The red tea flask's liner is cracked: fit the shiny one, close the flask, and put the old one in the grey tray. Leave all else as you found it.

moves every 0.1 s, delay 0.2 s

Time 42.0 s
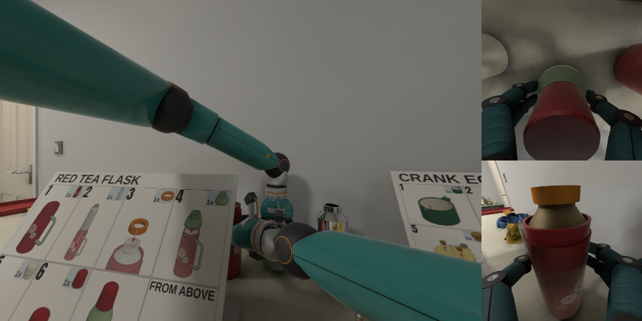C500 R489542356449519584585500553070t500453645i512540646m488540646e552516241 L524563362500600500402500519067t500543645i512458646m488458646e464475328 E541500

L500503500
hold
hold
L500502500t500484498i500512499m500512499
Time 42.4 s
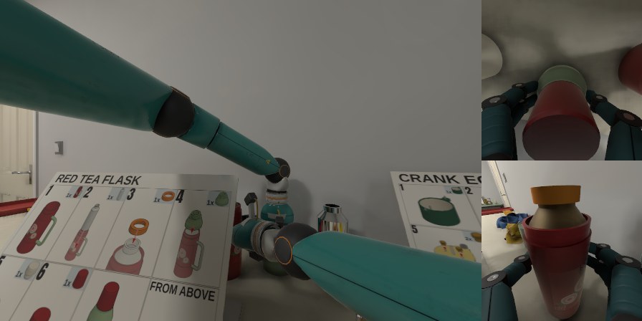C500 R489542356449519584585500552070t500453645i512540646m488540646e552516241 L524564363500600500402500519069t500544645i512457647m488458646e465476327 E541500

L500501500t500500501i500500501m500501500
Lt500501500i500499500m500499500
Lt500502500i500497500m500497500
Lt500502500i500497500m500497500
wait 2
L500498500t500505500i500496500m500496500
L500491501t500504500m500495500
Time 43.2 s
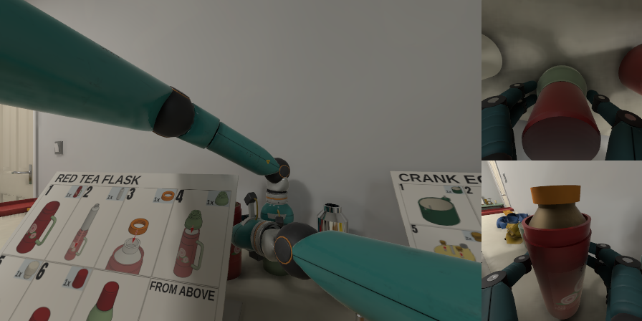C500 R489542356449519584585500553070t500453645i512540646m488540646e552516241 L524564362500600500402500519075t500547645i512454647m488455646e465476328 E541500

L500482501m500496500
L500468500
L500456500
L500447501
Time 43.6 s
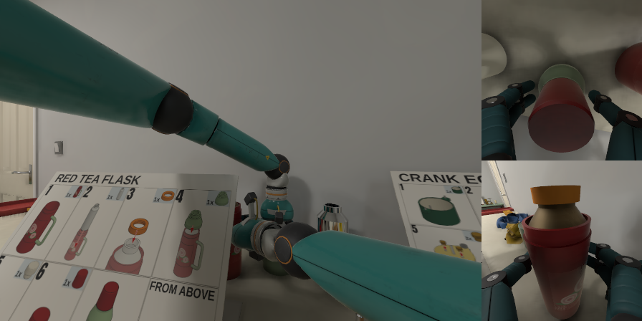C500 R489542356449519584585500553070t500453645i512540646m488540646e552516241 L523559362500600500402500519083t500551645i512451647m488451647e463471328 E541500

L499446500
L499447500
L497447500t500494500i500504500m500504500
L489450499500502501500t500486500i500512500m500512500
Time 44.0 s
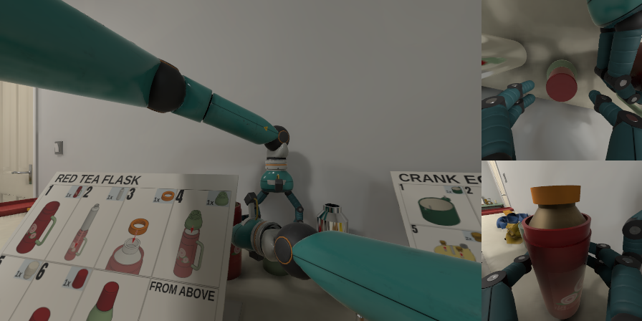C500 R489542356449519584585500553070t500453645i512540646m488540646e552516241 L523539363501600500402501519083t500551645i512451647m488450646e460462327 E541500

L478457497500504501500m500512500
L465468496500505500500t500492500i500510500m500510500e463477497
L455478495499506500500t500497500
L450485494499507500500t500498500m500502500
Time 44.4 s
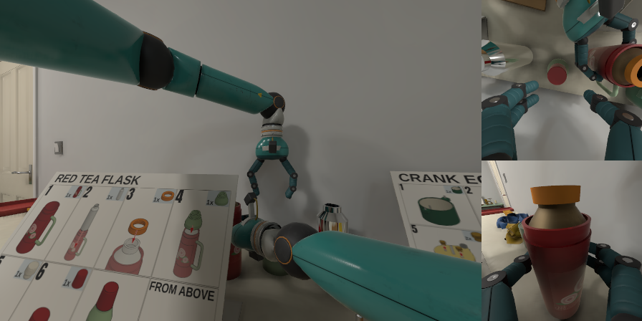C500 R489542356449519584585500553070t500453645i512540646m488540646e552516241 L517516361500600501403500522061t500539646i512460647m488460646e448449325 E541500

L450490494500508501500t500493499i500505499m500505499
L459496495500506501500t500499500i500501500m500501500
L470504496499504500500t500501500
L483515498499503500500
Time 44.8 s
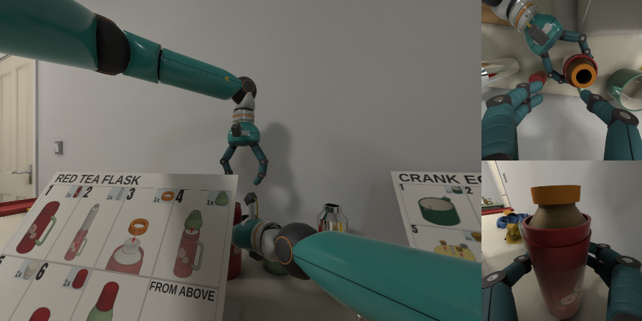C500 R489542356449519584585500553070t500453645i512540646m488540646e552516241 L498510359501600500405500531055t500536645i512464647m488464646e432446324 E541500

L492524499t500497500i500503500m500504500
L498524500m500502500
L499517500t500497500m500503500
L500508500t500496500i500503500m500503500
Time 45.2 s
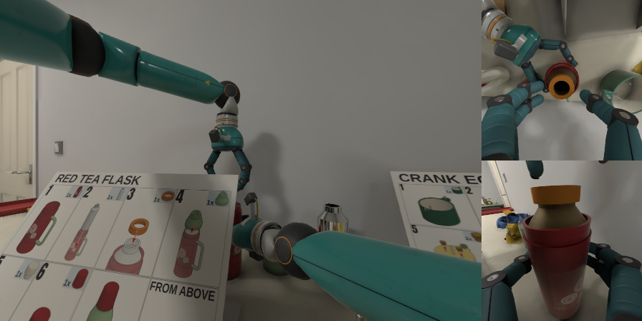C500 R489542356449519584585500552070t500453645i512540646m488540646e552516241 L489517358500600500407500536052t500535645i512466647m488466646e424449323 E541500

Lt500492498i500507499m500507499
Lt500499500i500501500m500501500
Lt500497500i500503500m500503500
Lt500502501i500504500m500499500
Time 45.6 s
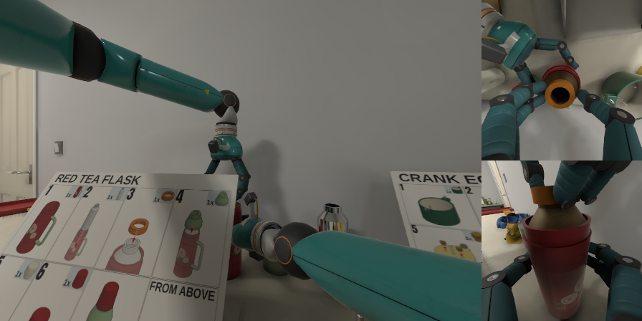C500 R489542356449519584585500553070t500453645i512540646m488540646e552516241 L489520358500600500407500536044t500531645i512469647m488469646e424449324 E541500

hold
Li500501500
Lt500494499i500502500m500504500
Lt500489498i500506499m500508499
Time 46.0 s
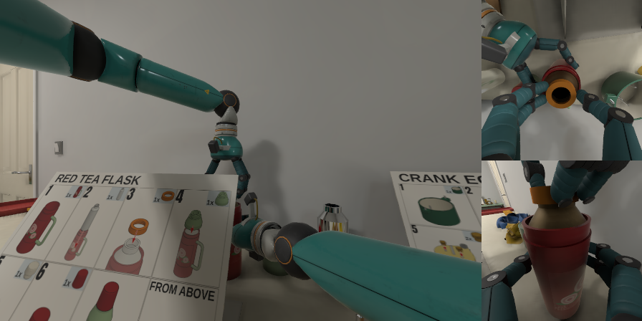C500 R489542356449519584585500552070t500453645i512540646m488540646e552516241 L489520358500600500407500536042t500531646i512473647m488470646e424449324 E541500

Lt500486496i500510497m500511498
hold
Lt500487497i500512497m500511498
hold
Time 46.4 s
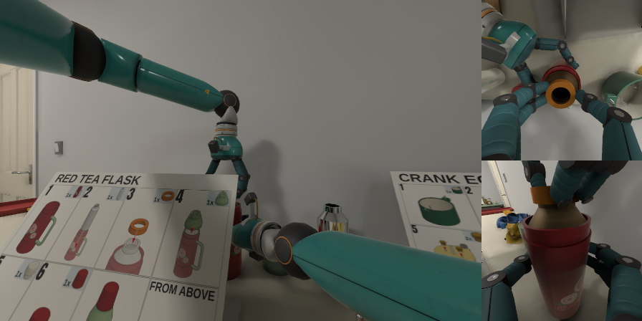C500 R489542356449519584585500552070t500453645i512540646m488540646e552516241 L489520358500600500407500536038t500528645i512473646m488472646e424449324 E541500

hold
L500493501m500510498
L501485501
L505480501
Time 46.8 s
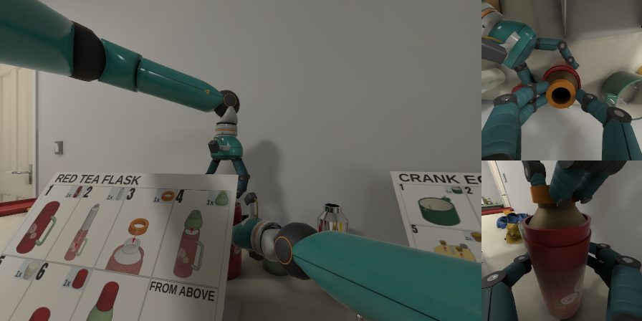C500 R489542356449519584585500552070t500453645i512540646m488540646e552516241 L489520358500600500407500536037t500528645i512474646m488472646e424449324 E541500

L510482502
L521491503
L533503505
L543513506e544503506
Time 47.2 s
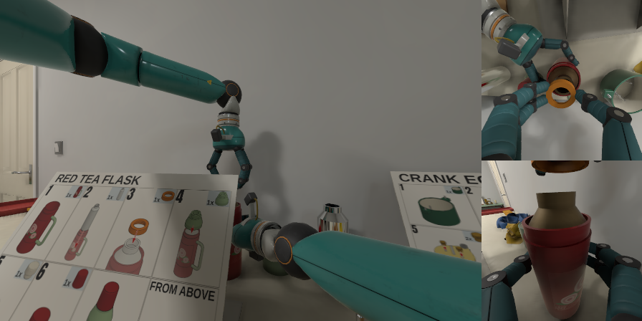C500 R489542356449519584585500552070t500453645i512540646m488540646e552516241 L492512358501600500407501535037t500528645i512474646m488472646e428447324 E541500

L548518507
L547526507
L541535506
L531543504
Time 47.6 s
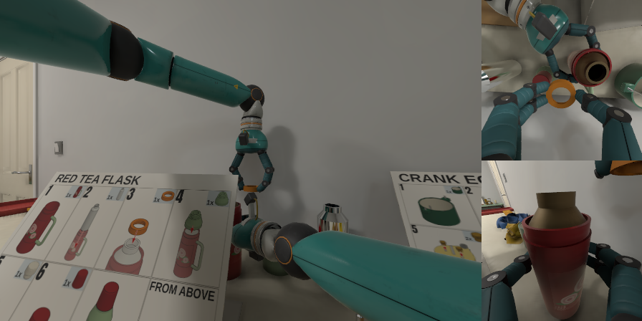C500 R489542356449519584585500552070t500453645i512540646m488540646e552516241 L508517361500600500407500536037t500528645i512474646m488472646e443449326 E541500

L520547503
L509541502
L503532501
L500520500
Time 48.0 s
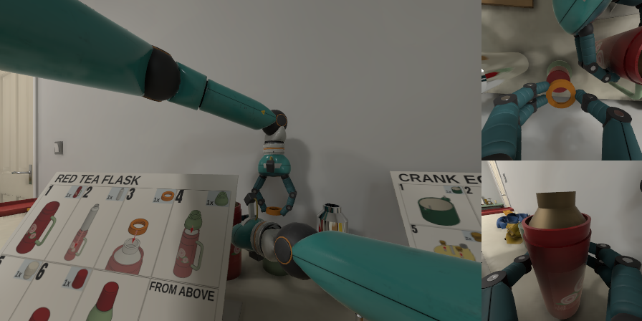C500 R489542356449519584585500553070t500453645i512540646m488540646e552516241 L522534362500600500407500536037t500528645i512474646m488472646e459459327 E541500

L500513500
hold
Lt500486496i500509498
L499503501
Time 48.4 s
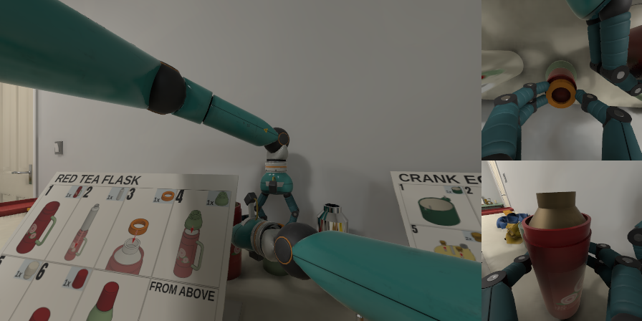C500 R489542356449519584585500552070t500453645i512540646m488540646e552516241 L523544362500600500407500536037t500528646i512474646m488473646e461465327 E541500

hold
Lt500490497i500507499m500507498
L500502501t500497500i500502500m500502500
L500501501t500501500i500499500m500499500
Lt500502500i500498500m500498500
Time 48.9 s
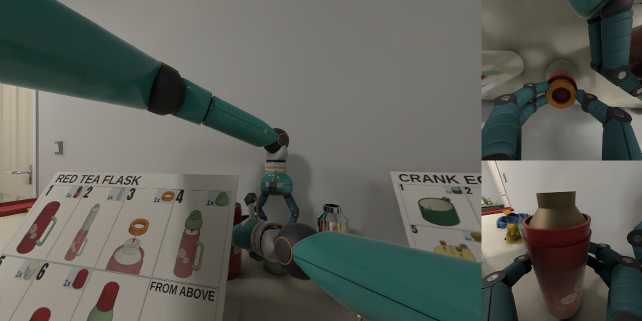C500 R489542356449519584585500552070t500453645i512540646m488540646e552516241 L523544363501600500407501536037t500528646i512474646m488473646e460465328 E541500

Lt500503499i500496500m500496500
Lt500502500
Li500496501m500498500
L500500500i500496501
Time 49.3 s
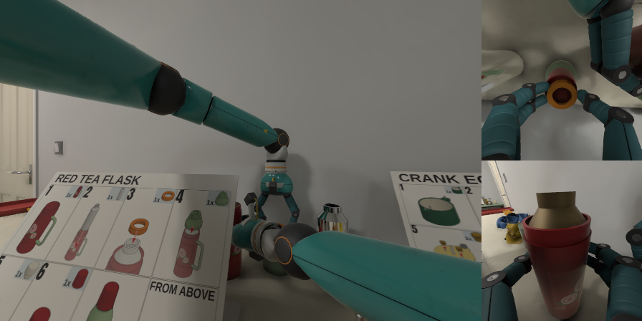C500 R489542356449519584585500552070t500453645i512540646m488540646e552516241 L523544363500600500407500536043t500532645i512473645m488469646e461465328 E541500

L500499500t500504500i500491501m500496500
L500492501t500505500i500489501m500495500
L499482501t500504500i500488501
L497466500i500496500
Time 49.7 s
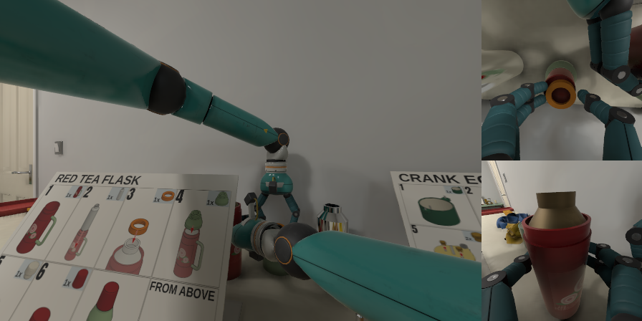C500 R489542356449519584585500553070t500453645i512540646m488540646e552516241 L523544363500600500407500536048t500534646i512469646m488467646e460465328 E541500

L492455499t500499500m500500501
L482451498t500495499i500505500m500503500
L472456496t500498500i500503500m500502500
L461465495t500496499i500503500m500503499
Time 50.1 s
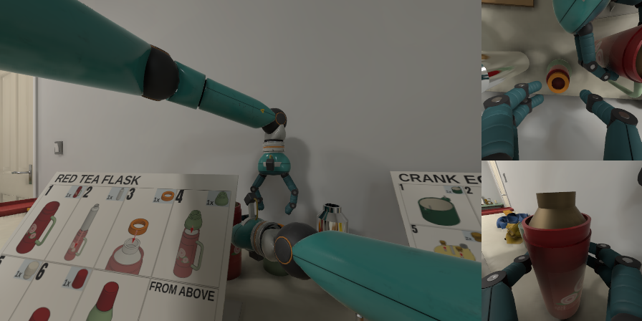C500 R489542356449519584585500553070t500453645i512540646m488540646e552516241 L519525362501600500407500536054t500536646i512462646m488465647e454455327 E541500

L454473494t500501500i500502500m500500499
L451479494m500499500
L454484494
L465494496e468494493
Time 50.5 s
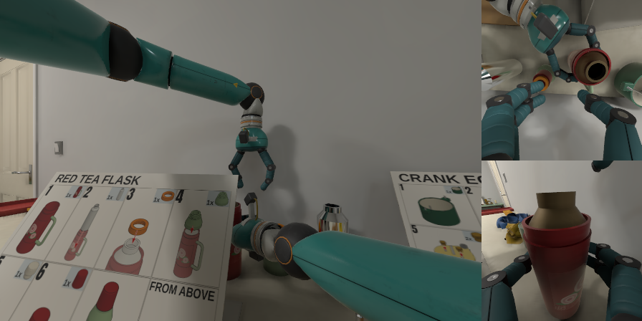C500 R489542356449519584585500553070t500453645i512540646m488540646e552516241 L503513360501600500407501536050t500533645i512465646m488467646e440449325 E541500

Re500500500 L477504497
L488518498
L495527500t500496500i500504500m500504500
L499527501i500505500m500505500
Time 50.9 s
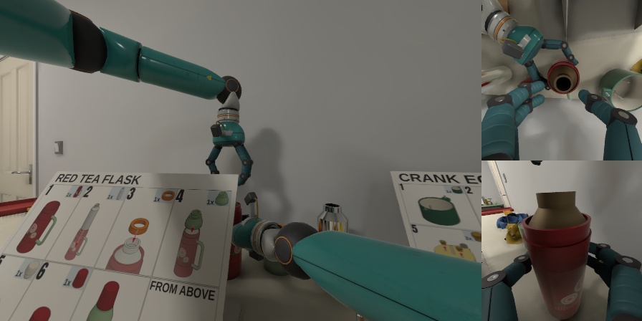C500 R489542356449519584585500553070t500453645i512540646m488540646e552516241 L490512358501600500407501536051t500534645i512466646m488466646e425446323 E541500

L500518500
L500509500t500494499i500504499m500504499
Lt500499500i500501500m500502500
Lt500495499i500504499m500504499
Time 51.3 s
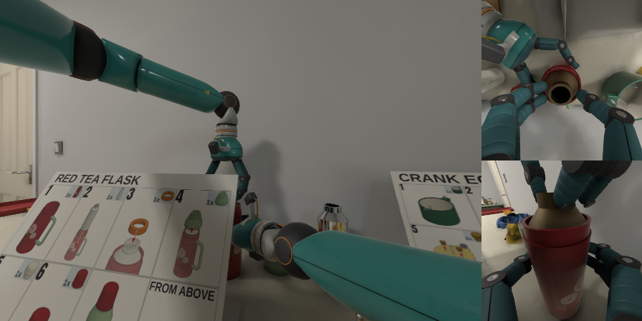C500 R489542356449519584585500553070t500453645i512540646m488540646e552516241 L489522358500600500407500536042t500530645i512471646m488470646e424449324 E541500

Lt500497501i500503501m500503501
Lt500490501i500511501m500511501
Lt500499500i500501500m500501500
Lt500490497i500508498m500508498
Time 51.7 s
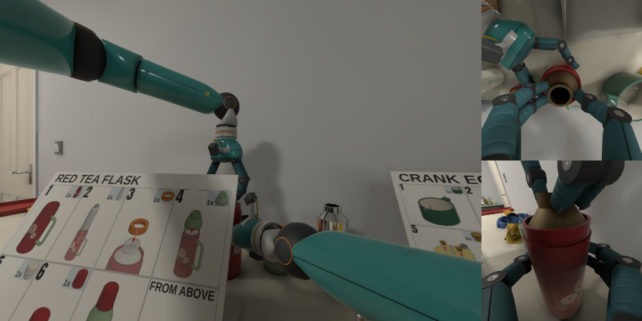C500 R489542356449519584585500552070t500453645i512540646m488540646e552516241 L489522358500600500407500536033t500525645i512475647m488474647e424449324 E541500

Lt500480491i500514494m500515494
Lt500473488i500520493m500521493
hold
Lt500475489i500520493m500522493
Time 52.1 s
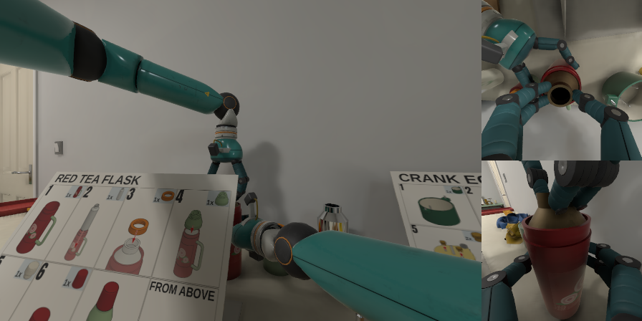C500 R489542356449519584585500553070t500453645i512540646m488540646e552516241 L489522358500600500407500536028t500522644i512477646m488476646e424449324 E541500

hold
hold
L500492500
L500482500
L500467501
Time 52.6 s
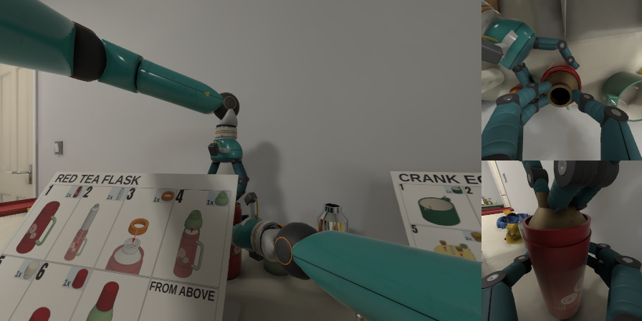C500 R489542356449519584585500553070t500453645i512540646m488540646e552516241 L489521358500600500407500536028t500522644i512477646m488476646e424449324 E541500

L500454501
L501445501
L500444500
L500444500500500501500e508481493
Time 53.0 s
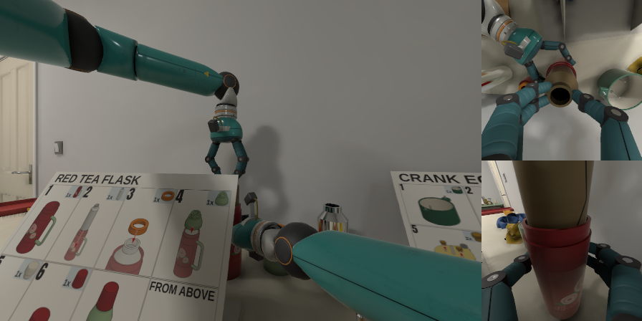C500 R489542356449519584585500552070t500453645i512540646m488540646e552516241 L489502358501600500406501535028t500522644i512477646m488476646e423444322 E541500

L501446501
L503452500
L506462499500501501500
L516476497500502500500
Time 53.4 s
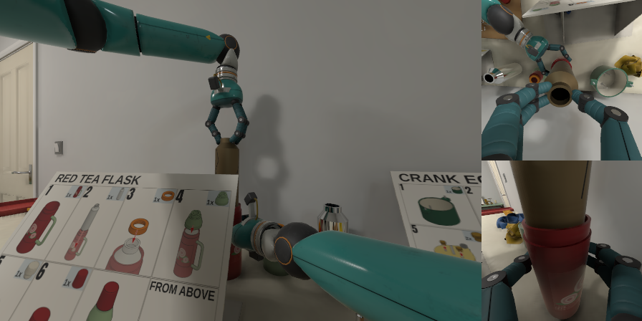C500 R489542356449519584585500552070t500453645i512540646m488540646e552516241 L489482358500600500406501535028t500522644i512477646m488476646e426438319 E541500

L528488495500504500500
L541495492500505500500
L551499489500506500500
L554501486500507500500
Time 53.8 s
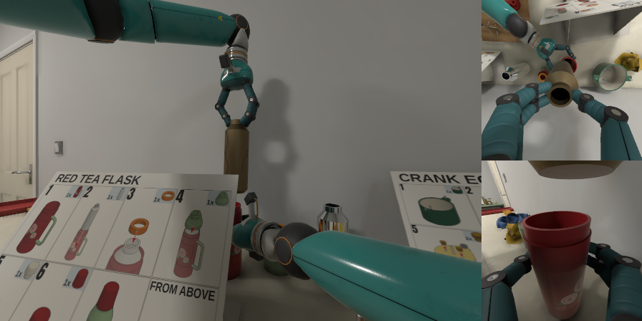C500 R489542356449519584585500552070t500453645i512540646m488540646e552516241 L501472355500600499408501540028t500522644i512477646m488476646e439434319 E541500

L554502483500507500500
L552501480501507500500
L550501476501507500500
L547501470500507500500
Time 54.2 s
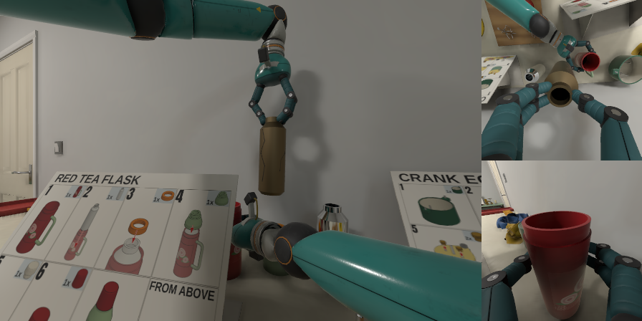C500 R489542356449519584585500552070t500453645i512540646m488540646e552516241 L521473349500600499412500548028t500522644i512477646m488476646e454434317 E541500

L544501466500507500500e535499484
L541502463500507499500e531497483
L538506461500507499500
L534516464500506500500
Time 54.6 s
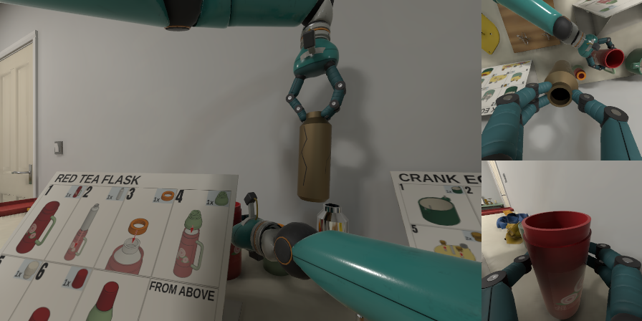C500 R489542356449519584585500553070t500453645i512540646m488540646e552516241 L541473336500600500418500557028t500522644i512477646m488476646e472434312 E541500

L530527468500505500500
L522539477500504500500
L513548485
L505554493499501499500
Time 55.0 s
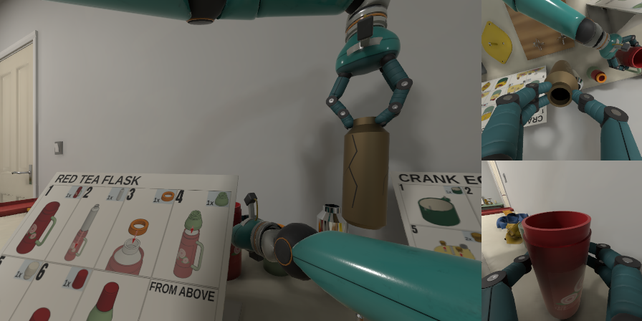C500 R489542356449519584585500552070t500453645i512540646m488540646e552516241 L556482321500600500423499564028t500522644i512477646m488476646e483436306 E541500

L501555498
L500556501m500522492
L500553501
L500543500
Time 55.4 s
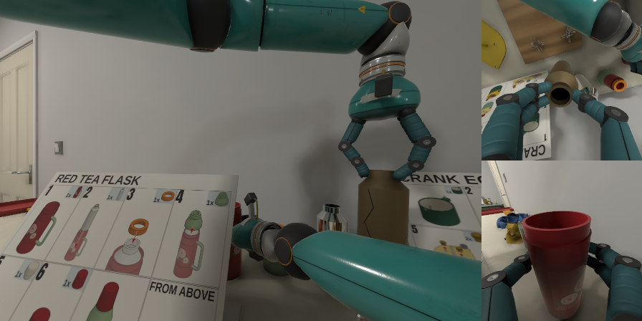C500 R489542356449519584585500552070t500453645i512540646m488540646e552516241 L558509318500600500424500565028t500522644i512477646m488476646e484447312 E541500

L499532500
L500520500
L500512500
L500505500
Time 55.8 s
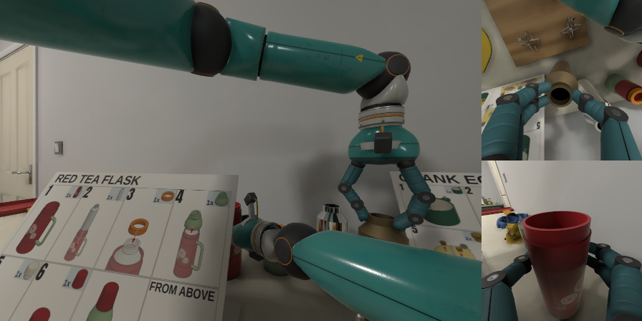C500 R489542356449519584585500552070t500453645i512540646m488540646e552516241 L558524318500600500424500565028t500522644i512477646m488476646e484453314 E541500

hold
hold
hold
Lt500487496i500510498m500512497
L500501500t500501500i500501500m500501500
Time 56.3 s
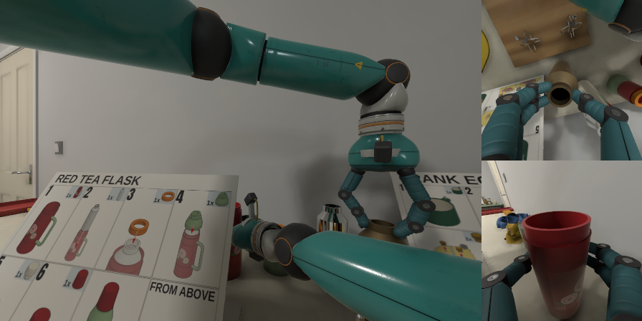C500 R489542356449519584585500552070t500453645i512540646m488540646e552516241 L558525318501600500424501565028t500522644i512477646m488476646e484454314 E541500

L500500500t500502500i500499500m500499500
Lt500502500i500497500m500497500
Lt500502500i500496500m500496500
Lt500502500
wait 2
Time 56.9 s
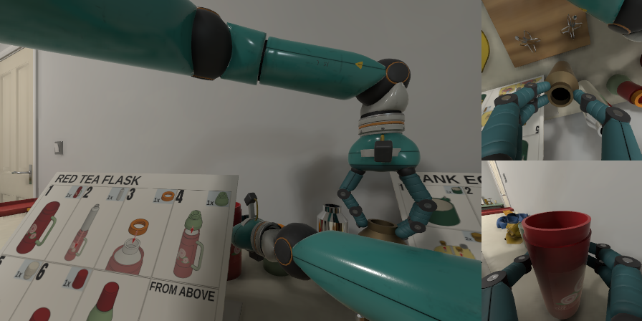C500 R489542356449519584585500552070t500453645i512540646m488540646e552516241 L558525318500600500424500565035t500526645i512474646m488473647e484454314 E541500

hold
L500499501t500503500i500497500m500496500
L500492501t500507500i500494500m500494500
L500484501
L499477504
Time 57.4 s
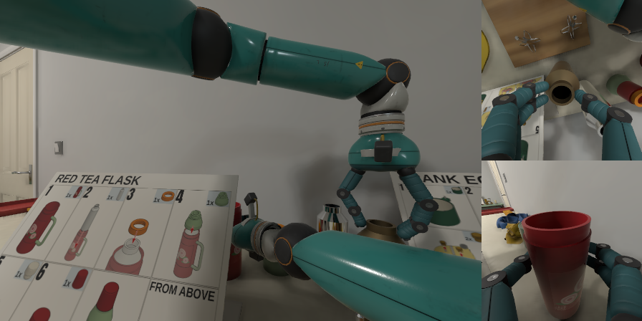C500 R489542356449519584585500552070t500453645i512540646m488540646e552516241 L558524318500600500424500565040t500529645i512471646m488470647e484453314 E541500

L498475509i500498500
L496482521t500502501
L494492533
L492499543
